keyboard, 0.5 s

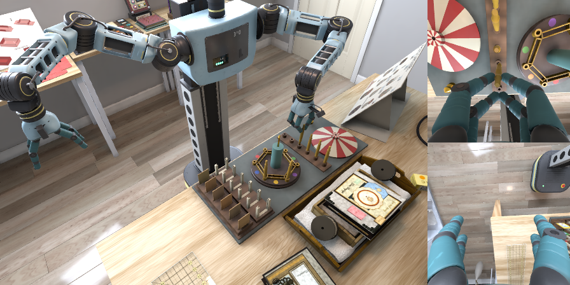R -488 544 537, 0 100 0, 84 0 55, 112, tips 19 -66 131, 19 66 131, -19 66 131, -19 -66 131. L 286 744 806, 0 100 0, -84 0 -55, 8, tips 19 11 131, 19 -13 131, -19 -6 131, -19 7 131. Base. Camera 870, -5 71 70, 100 7 0

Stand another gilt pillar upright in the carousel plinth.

L> a87 r10 s39 x8 thumb 0 -1 0 index 0 1 -1 middle 0 2 -1 ring 0 -2 -1
